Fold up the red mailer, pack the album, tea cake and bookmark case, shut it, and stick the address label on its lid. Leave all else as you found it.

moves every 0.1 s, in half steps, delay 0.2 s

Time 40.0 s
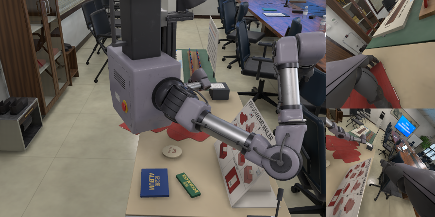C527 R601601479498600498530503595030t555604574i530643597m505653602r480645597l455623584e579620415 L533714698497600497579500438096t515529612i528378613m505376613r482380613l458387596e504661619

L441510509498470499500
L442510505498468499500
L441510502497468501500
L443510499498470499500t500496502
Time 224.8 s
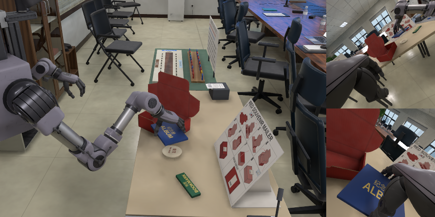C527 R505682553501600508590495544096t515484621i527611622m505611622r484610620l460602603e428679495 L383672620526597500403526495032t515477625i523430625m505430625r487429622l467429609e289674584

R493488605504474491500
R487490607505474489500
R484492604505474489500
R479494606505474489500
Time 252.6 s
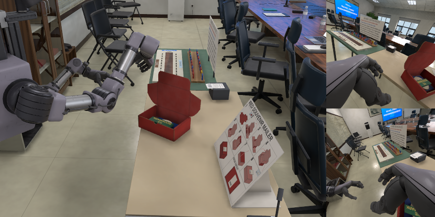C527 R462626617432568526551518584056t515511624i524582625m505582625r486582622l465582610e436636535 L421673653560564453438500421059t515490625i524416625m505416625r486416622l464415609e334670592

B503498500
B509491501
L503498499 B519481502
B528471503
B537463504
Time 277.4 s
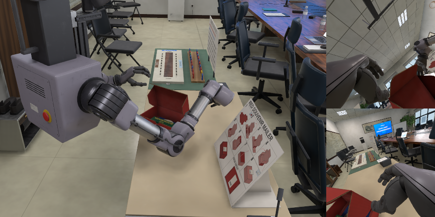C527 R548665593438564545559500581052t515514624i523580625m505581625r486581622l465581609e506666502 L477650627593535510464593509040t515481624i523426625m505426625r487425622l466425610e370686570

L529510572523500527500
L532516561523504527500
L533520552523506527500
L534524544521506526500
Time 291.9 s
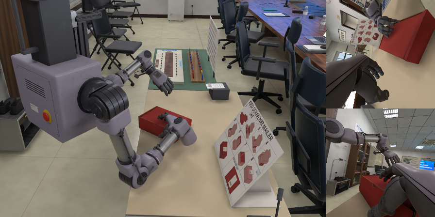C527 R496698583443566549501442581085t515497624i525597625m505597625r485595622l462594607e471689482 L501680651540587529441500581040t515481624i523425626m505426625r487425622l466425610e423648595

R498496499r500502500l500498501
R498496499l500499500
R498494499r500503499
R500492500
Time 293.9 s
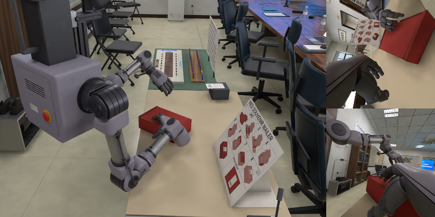C527 R488697580443566548502442582085t515497624i525597625m505597625r485597621l462592608e463690479 L501680651540587529441500581040t515481624i523425626m505426625r487425622l466425610e423648595

R500504500
R500508500l499504498
R500512500
R500514500l499504498
R500516500l499504498
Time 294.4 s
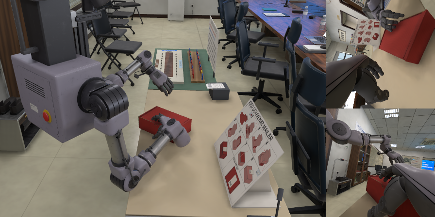C527 R488698580443566548501442581085t515497624i525597625m505597625r485597621l462594607e463690479 L501680651540587529441500581040t515481624i523425626m505426625r487425622l466425610e423648595

R500520500
R500522500
R500524500r500497501l500499500
R500524500r500495502
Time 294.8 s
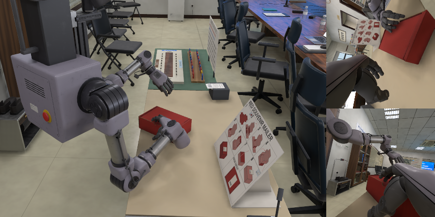C527 R488699579444566550501440580085t515497624i525597625m505597625r484600621l461599605e463690478 L501680651540587529441500581040t515481624i523425626m505426625r487425622l466425610e423648595

Rr501494502l501497501
R499520502r501492502l501496502
hold
Rr501491502l501495502
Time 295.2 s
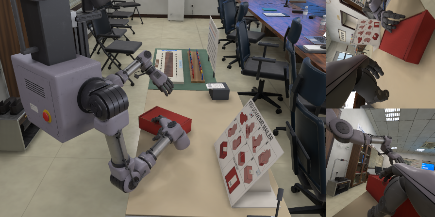C527 R489700579444566551500438579085t515497624i525597625m505597625r484601621l461599605e463690477 L501680651540587529441500581040t515481624i523425626m505426625r487425622l466425610e423648595

R499510502t500504500i500497500m500497500r500497501l500498501
R499490502t500508500i499493500m500493500r500498501
R500478512488502507500t500510500i499490500m500490500
R499472528490504508500t500506500i500495500m500495500
R500472540494506506500t500505500i500495500m500495500
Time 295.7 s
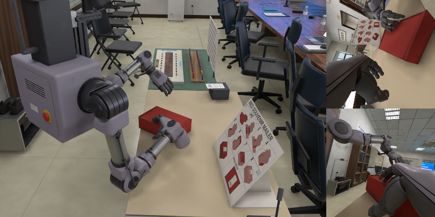C527 R489698580444567549500441580074t515502624i525592625m505592625r485599622l461597606e463691478 L501680651540587529441500581040t515481624i523425626m505426625r487425622l466425610e423648595

R499476545495508504500t500505500i500498500m500499500l500499500
R500486540496508502500t500517499i499491500m500495499r500498500l500498501
R500498529t500501500i500498500m500498500l501498501
R502508518499502502500r501487500l502493502
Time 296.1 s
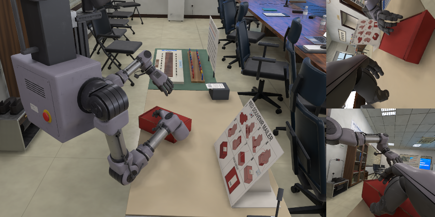C527 R488693588444566549506444583061t515510624i524586625m505586625r485599622l462594607e460689487 L501680651540587530441500581040t515481624i523425626m505426625r487425622l466425610e423648595

R502516508r501487500l501494501
R501516503l501496501
Rl501498500
hold
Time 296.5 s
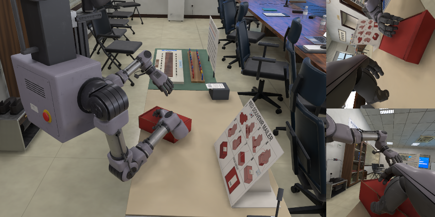C527 R489695591444566549508445583059t515510624i524584625m505585625r486586622l464587609e460688491 L501680651540587529441500581040t515481624i523425626m505426625r487425622l466425610e423648595

hold
R500502500t500503500i500497500m500496500r500497500l500499500
Rt500507500i499493500m500493500r501494500
Rt500510500i499490500m500490500r500500499
Rt500504500i500495500m500495500r500501500
Rt500503500i500495500m500495500r500501500
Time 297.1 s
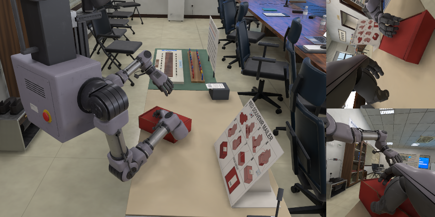C527 R489695591444566550508444583053t515513624i524581625m505581625r486584622l464586609e460688491 L501680651540587529441500581040t515481624i523425626m505426625r487425622l466425610e423648595

Rt500503500m500497500
hold
Rt500501500i500499500l501498501
Rt500505499i500497499m500498499r500499500l501497501
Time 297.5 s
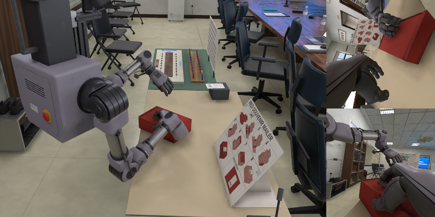C527 R489695591444566550508444583040t515519624i523573625m505574625r486585622l464587609e460688491 L501680651540587529441500581040t515481624i523425626m505426625r487425622l466425610e423648595

Ri500497499l500498501
Rt500505499i500496499m500497499
hold
Rl500499500
Rm500497500
hold
Rr500499500l500498500
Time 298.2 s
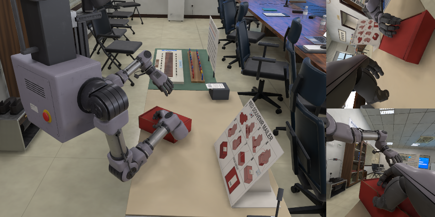C527 R489695591444566550508444583032t516523624i522568624m505572625r486584622l464586609e460688490 L501680651540587529441500581040t515481624i523425626m505426625r487425622l466425610e423648595

Rt500503500l500499500
Rl500499500
Rr500499500l500498500
Rt500501500i500500501m500498500
Rt499500500i500501501
Rt500499500l501497501
Rt500499500i500501500m500499500
R500504500t500503499i500499499m500498499
R500506500t500504499r500499500l500499500
R500508500t500505500i500498500m500497500
R502510501t500504500
hold
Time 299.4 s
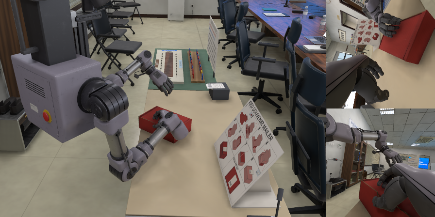C527 R489695591444566550508444582031t516523624i522567624m505572625r486584622l464585609e460688490 L501680651540587529441500581040t515481624i523425626m505426625r487425622l466425610e423648595

Ri500499500l500498500
hold
hold
Rl501497501
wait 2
Rt500508501m500498500
Rl500498500
hold
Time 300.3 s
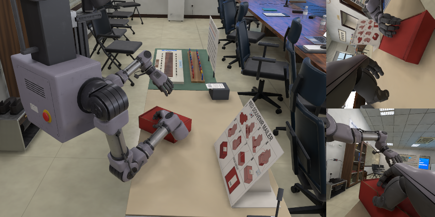C527 R489695591444566550507443582030t516524624i522566625m505572625r486583622l464585609e460688490 L501680651540587529441500581040t515481624i523425626m505426625r487425622l466425610e423648595

R501510503t499505500
hold
hold
hold
hold
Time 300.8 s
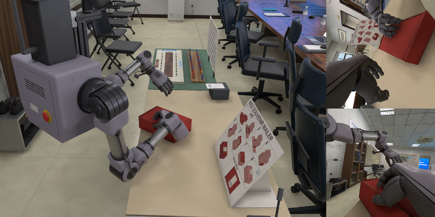C527 R489695591444566550507444582029t517526626i522566625m505572625r486584622l464585609e460688490 L501680651540587529441500581040t515481624i523425626m505426625r487425622l466425610e423648595

hold
R496494492505508496500t499502500m500499500r500499500l500499500
R493478486515514491500t500501500m500499500r500500501l500501500
R492474483525518488500t500499500i500501500m500501500r500501500
R495482485528518487500t500496499i500503500m500503500r500503500l500502500
R498490489528518487500t499493499i501507501m500507500r499506499l499504500
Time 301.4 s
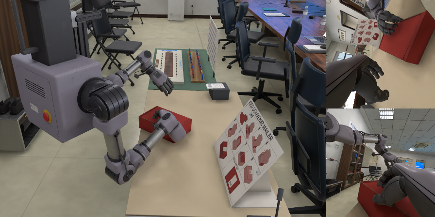C527 R488693590450564558510437577027t516527626i522566625m505571625r486584622l464585609e457689488 L501680651540587529441500581040t515481624i523425626m505426625r487425622l466425610e423648595

R499492490528518487500t499492499i501510501m500509500r499509500l499505499
R499494490528518487500t499491499i501511500m500510500r499510500l499506498
R499494490528518487500
R498494492526516486500m500503500l500501500
